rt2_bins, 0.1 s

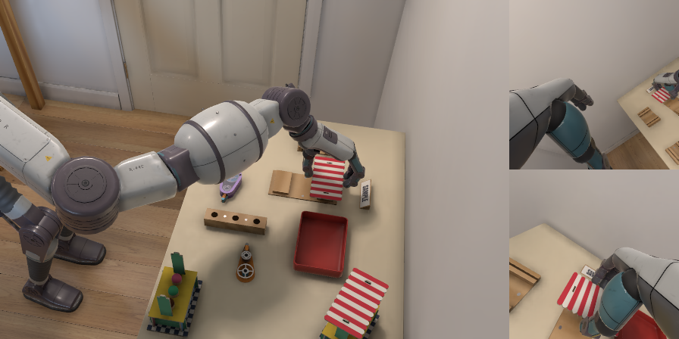R 912 9 863, 1 1 -100, 100 8 1, 72, tips 21 10 153, 30 102 154, 6 103 155. L 706 332 1264, 0 0 -100, -100 0 0, 119, tips 22 14 152, 30 -130 154, 6 -130 154. Base. Camera 939 -886 1885, -15 64 -76, 97 25 2

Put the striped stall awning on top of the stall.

0 123 121 144 128 128 128 133 128 128 128 128 128 128 128 128 128 128 128 128 128 128 128 0 128 128 128 128 128 128 128 128 128 128 128 128
